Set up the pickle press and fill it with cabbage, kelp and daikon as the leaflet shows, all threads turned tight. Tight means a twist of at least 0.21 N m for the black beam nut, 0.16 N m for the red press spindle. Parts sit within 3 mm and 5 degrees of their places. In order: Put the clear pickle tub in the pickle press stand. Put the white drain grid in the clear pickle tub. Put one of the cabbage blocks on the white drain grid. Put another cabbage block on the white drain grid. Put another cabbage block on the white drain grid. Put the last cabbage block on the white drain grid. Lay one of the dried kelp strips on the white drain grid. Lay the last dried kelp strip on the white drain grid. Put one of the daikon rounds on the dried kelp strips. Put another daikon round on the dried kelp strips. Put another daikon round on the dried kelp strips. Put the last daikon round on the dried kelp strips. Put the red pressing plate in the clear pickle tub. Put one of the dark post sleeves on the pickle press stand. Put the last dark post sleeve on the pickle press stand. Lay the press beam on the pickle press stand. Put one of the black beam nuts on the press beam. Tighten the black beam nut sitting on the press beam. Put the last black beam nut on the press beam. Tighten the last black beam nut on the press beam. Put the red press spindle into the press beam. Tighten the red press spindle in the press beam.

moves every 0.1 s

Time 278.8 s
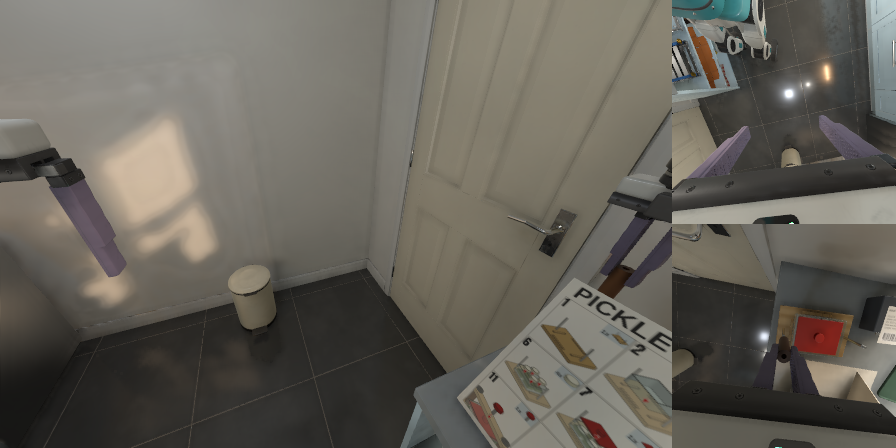C531 R628574326501600500538500407022e626529254 L412549302500600500403500475128e370511247

R501500499500501501500
hold
R500500500500500500500
hold
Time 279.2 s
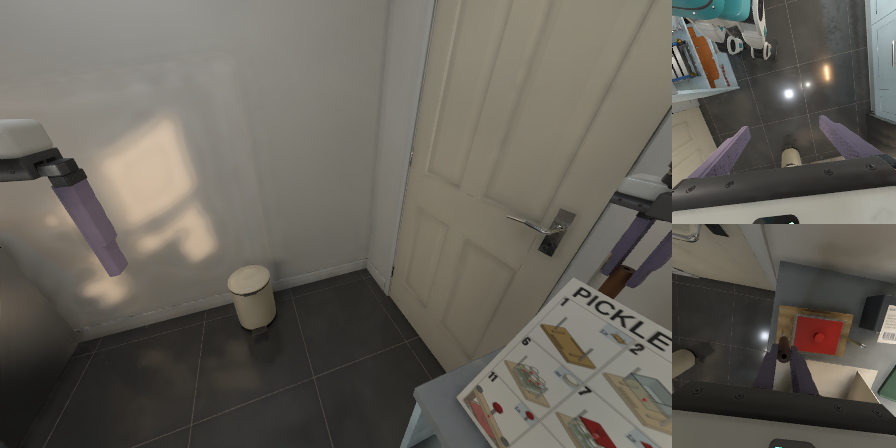C531 R628574326500600500537500407022e626529254 L412549302500600500403500475128e370511247

hold
hold
R502503503500499500500
R503505505500498500500
R502504503
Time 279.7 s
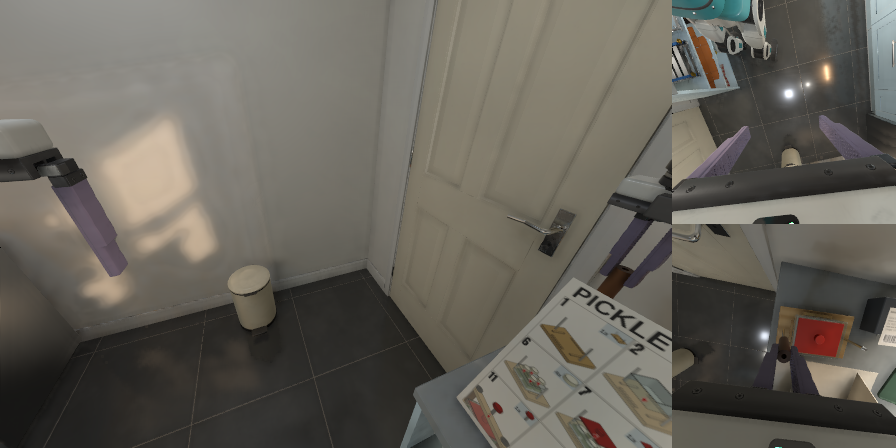C531 R629575327500600500538500408022e625529255 L412549302500600500403500475128e370511247

R501502501500499500500
hold
hold
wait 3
R499501500
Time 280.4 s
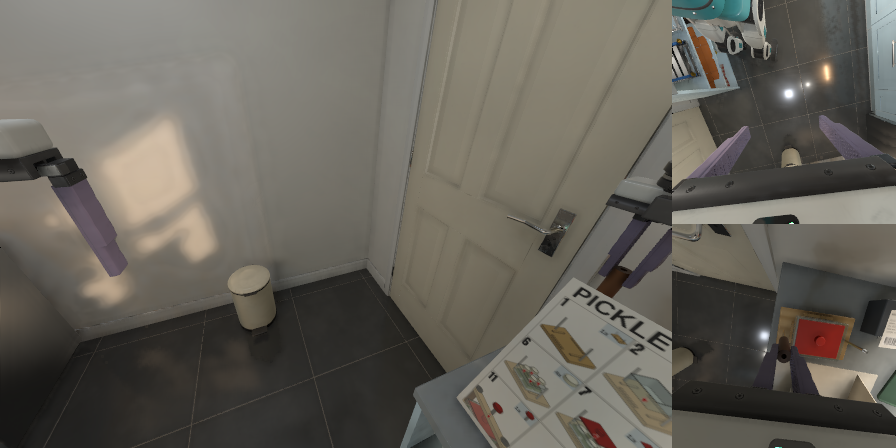C531 R629575327500600500539500408022e625529255 L412549302500600500403500475128e370511247

R498503500
R499506500
R500508500
R500509500
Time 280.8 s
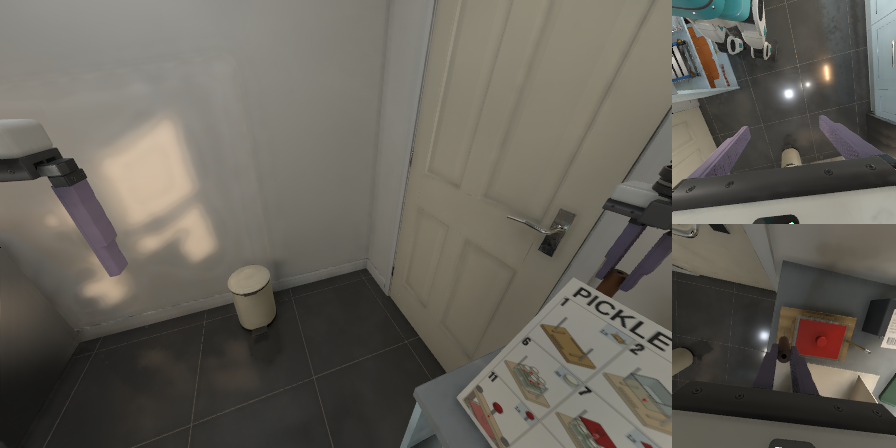C531 R629578327500600500539500408022e626530254 L412549302500600500403500475128e370511247

R500510500
R500516500
R500522500
R501529500
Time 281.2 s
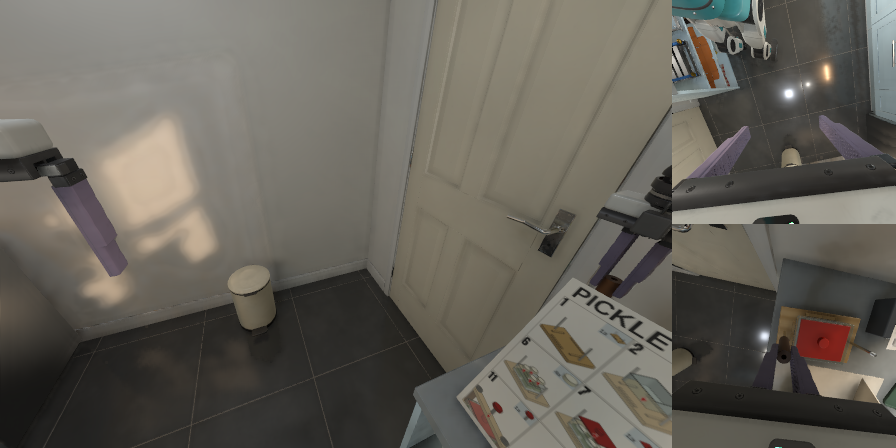C530 R629582327500600501539500408022e627532254 L412549302500600501403500475128e371511247

R502540501
R501536501
R499528499
R499526500
